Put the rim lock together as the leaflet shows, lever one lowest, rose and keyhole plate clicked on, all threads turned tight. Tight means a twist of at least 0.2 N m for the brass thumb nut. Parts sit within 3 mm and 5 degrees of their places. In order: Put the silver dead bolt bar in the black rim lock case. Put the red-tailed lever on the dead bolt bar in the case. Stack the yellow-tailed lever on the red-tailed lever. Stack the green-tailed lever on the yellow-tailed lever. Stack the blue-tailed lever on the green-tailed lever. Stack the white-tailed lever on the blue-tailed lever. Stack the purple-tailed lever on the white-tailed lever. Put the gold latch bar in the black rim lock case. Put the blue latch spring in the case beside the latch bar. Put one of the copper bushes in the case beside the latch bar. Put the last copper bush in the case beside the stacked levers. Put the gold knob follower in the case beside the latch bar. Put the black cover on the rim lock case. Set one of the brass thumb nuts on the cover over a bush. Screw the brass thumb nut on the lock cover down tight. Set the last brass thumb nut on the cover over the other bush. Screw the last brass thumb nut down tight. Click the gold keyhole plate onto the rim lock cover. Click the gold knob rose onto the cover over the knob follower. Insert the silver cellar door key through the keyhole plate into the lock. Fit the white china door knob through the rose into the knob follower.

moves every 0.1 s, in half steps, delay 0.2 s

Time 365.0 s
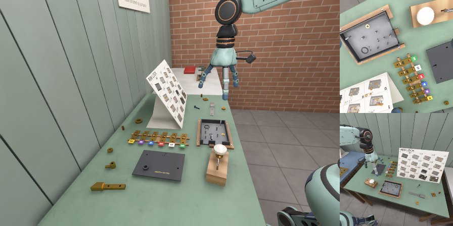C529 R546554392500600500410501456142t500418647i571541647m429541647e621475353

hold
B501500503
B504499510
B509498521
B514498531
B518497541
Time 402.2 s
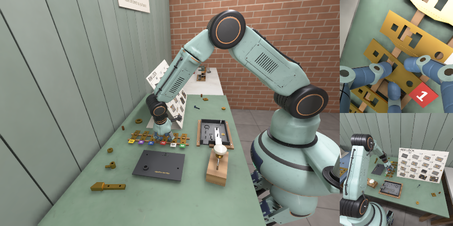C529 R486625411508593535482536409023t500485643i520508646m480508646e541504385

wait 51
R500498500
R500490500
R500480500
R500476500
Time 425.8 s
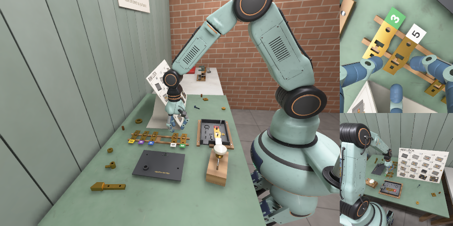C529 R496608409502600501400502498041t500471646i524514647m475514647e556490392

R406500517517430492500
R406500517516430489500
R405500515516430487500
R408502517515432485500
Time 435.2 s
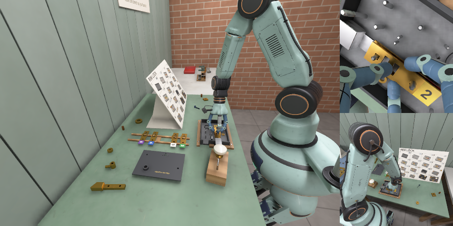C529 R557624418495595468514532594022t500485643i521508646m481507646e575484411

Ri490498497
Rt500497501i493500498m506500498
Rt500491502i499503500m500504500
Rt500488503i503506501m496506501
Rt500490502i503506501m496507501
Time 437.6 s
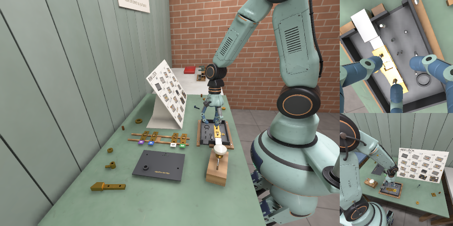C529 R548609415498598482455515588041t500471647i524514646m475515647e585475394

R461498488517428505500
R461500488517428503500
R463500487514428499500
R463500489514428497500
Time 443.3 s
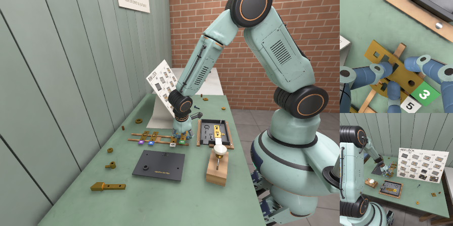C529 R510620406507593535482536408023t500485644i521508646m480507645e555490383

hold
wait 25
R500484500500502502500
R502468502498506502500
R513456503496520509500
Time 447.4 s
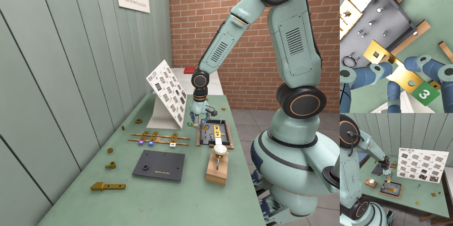C529 R530609411501600506400501496023t500485644i521508646m480507645e577477389

R540496514484572499500
R539496512483572497500
R541496512483574495500
R539496512482572493500
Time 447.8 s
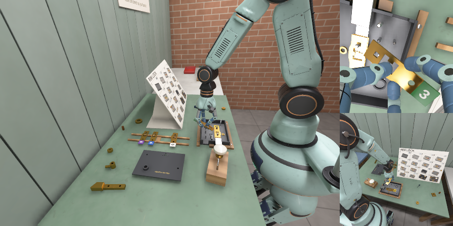C529 R539608414499600493414503550023t500485644i521508646m480507645e582476391

R539496512482572491500
R541498512481574488500
R542498514481572486500
R537502513480568484500
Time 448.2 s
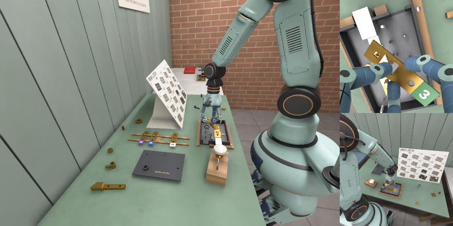C529 R548608416496598480453516587023t500485644i521508646m480507645e585475394

R535512511480562484500
R526534509487546486500
R515548505492526491500
R509546502497512496500
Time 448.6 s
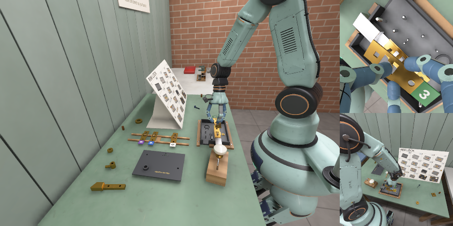C529 R556609418494595468502532595023t500485644i521508646m480507645e585476399

R504536501
R502520500
R500506498500500500500
hold
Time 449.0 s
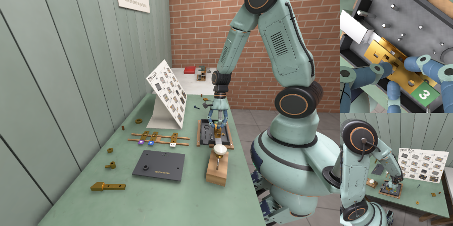C529 R557618418494594467511534593023t500485644i521508646m480507645e580480407

hold
hold
hold
hold
hold
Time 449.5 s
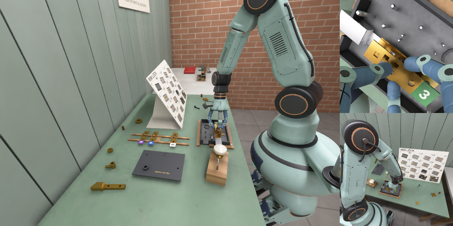C529 R557619418494594467511534593023t500485644i521508646m480507645e579481408

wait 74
R500506500
R500512500498498500500
R498514500
R498512502
R500514500
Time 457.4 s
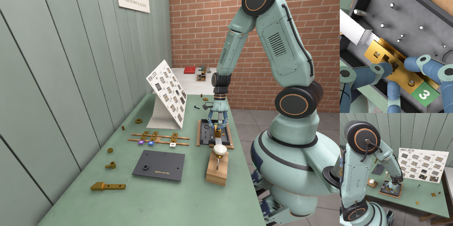C529 R557620418494594466510535593023t500485644i521508646m480507645e578482409

R502516500
R502512500
hold
R500500500
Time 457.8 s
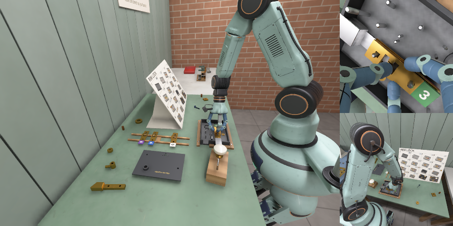C529 R557624418494594466510535593022t500485644i521508646m480507645e576484412

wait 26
Rm509499497
Rt500497501i493500498m506500498
Rt500492502i498503500m501503500
Rt500489503i502505501m497506501
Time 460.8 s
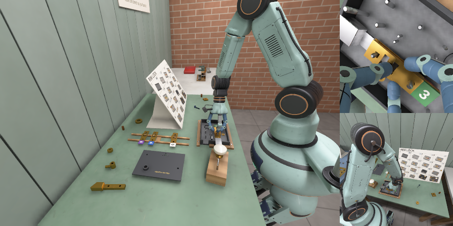C529 R557624418494594466510535593023t500485644i521508646m480507645e576484412

Rt500491502i503505501m497506501
Rm497505501
Rm498502500
hold
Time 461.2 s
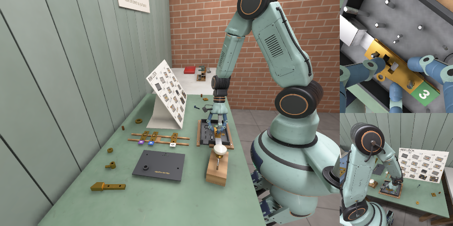C529 R557624418494594466510535593036t500474646i523513647m478513646e576484412

hold
R500484500
R500466500
R496448499502496502500
R487436498503490504500t500498500i501500500m499500500
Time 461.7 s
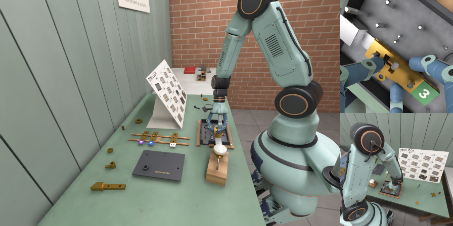C529 R557621418494594466510535593038t500473647i524514647m476514646e578482409

R473446497507474507500
R456464497512458510500t500499500
R438482496515444513500
R429494494517434515500
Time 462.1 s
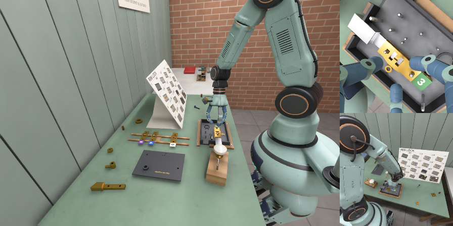C529 R554611418495595469500532595040t500472647i524514647m476514646e583477401

R427500493519428514500
R427498493519426514500
R427498494517428511500
R425498495518428509500
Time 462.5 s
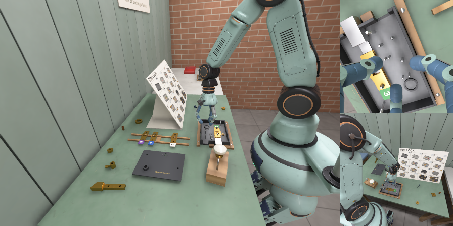C529 R540608417498598480453517586040t500472647i524514647m475514646e580477397

R427500494518428507500
R427498494517428505500
R427500494516428501500
R427500494516428499500
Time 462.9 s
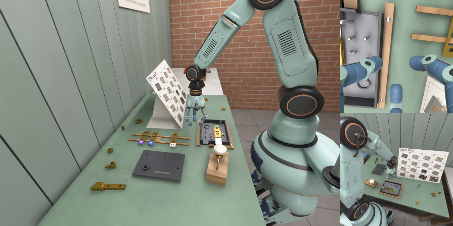C529 R524608417500600492413504550040t500472647i524514647m475514646e574480395

R429500494516428497500
R427498493515426495500
R427498493515428493500
R427500494514428491500
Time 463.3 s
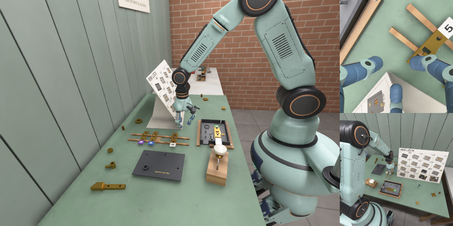C529 R509608416502600505400502497040t500472647i524514647m475514646e565484393

R429500494514428487500
R429500494515428485500
R427500494515428483500
R429502494512430481500
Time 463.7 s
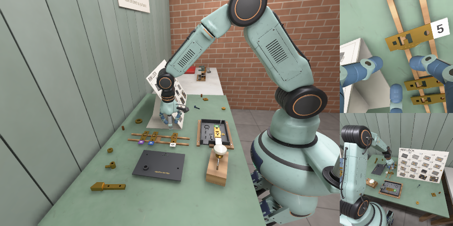C529 R493608415504598517417513446040t500472647i524514647m475514646e555490391

R434506495512434481500
R438512494512440481500
R454530495509456484500
R471546498504474491500
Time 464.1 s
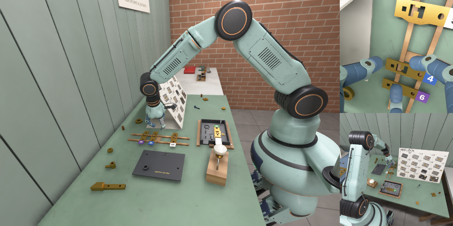C529 R478608414506595529458529414040t500472647i524514647m475514646e545500387

R487544498502488498500
R496534499502496500500
R500520500
R500506500
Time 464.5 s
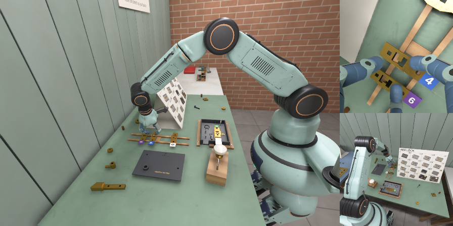C529 R470616414507593535481536408040t500472647i524514647m475514646e537510386

hold
hold
R500510500t500503500i497499500m503498500
R498520500498500500500t500503499i495497498m504498499
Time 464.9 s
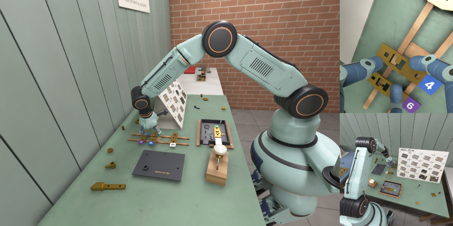C529 R470618414507593535481536409040t500472647i524514647m475514646e537510386

R498524500t500503500i498499500m503499500
R498522500t500503499i496498498m503499499
R494514499t500499500i501501500m499501500
R490506500t500500501m500500501
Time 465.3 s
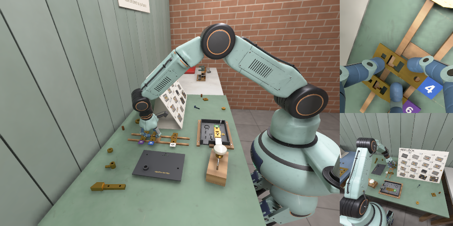C529 R470621414507594535481535408034t500475646i521512646m478512646e536512386

R486504503i502501501m499500501
R486504503
R490508502
R495512503i499503502
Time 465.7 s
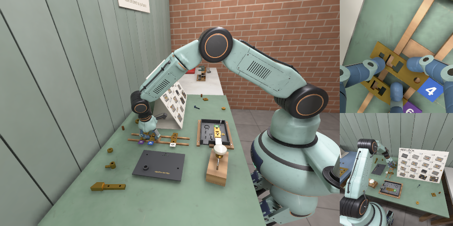C529 R468623414507594535481535408034t500475647i522511646m478513647e534514386

R498512502i499504502
R500512502t500506500i496502502m503498501
hold
Ri496502501m504498500
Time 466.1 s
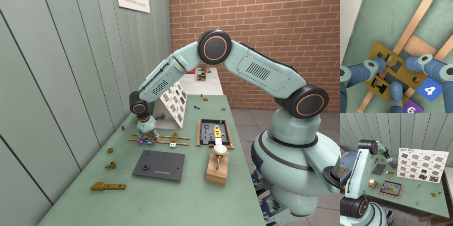C529 R467624414507594534481535408032t500475647i522509645m480511646e533516386

Rt500502499i499503501m502499499
Rt500504498i495501499m506497497
R499510504t500506497i492500498m509496496
hold
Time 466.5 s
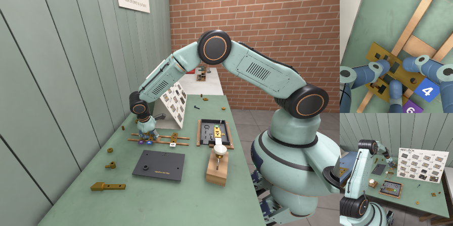C529 R467624414507594534481535408024t500482647i519507645m481509647e533516386

Rt500501499i494502499m507498497
hold
Rm507499498
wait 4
Ri495501500
Rt500497501i497502501m504501499
Rt500491502i502505502m499504500
Rt500487502i506507502m494506500
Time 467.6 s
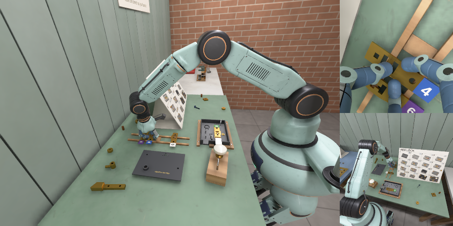C529 R467624414507594534481535408020t500485644i519505644m482507646e533516386

Ri507508502m494507500
Ri506508502m493507501
Ri502505501m492507503
Ri500502500m492508503
